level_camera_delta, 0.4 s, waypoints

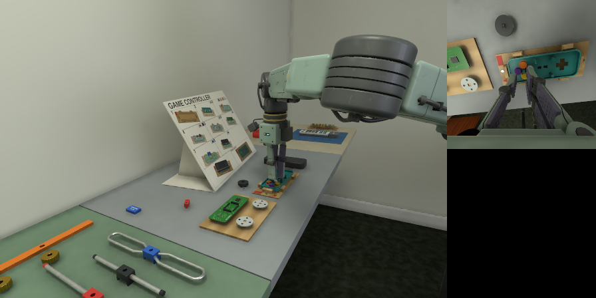R 135 285 709, 0 100 0, 64 0 77, 17. Base. Camera 342, -1 28 96, 100 4 0

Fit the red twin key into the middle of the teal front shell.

R437486480500424500500 B500500500
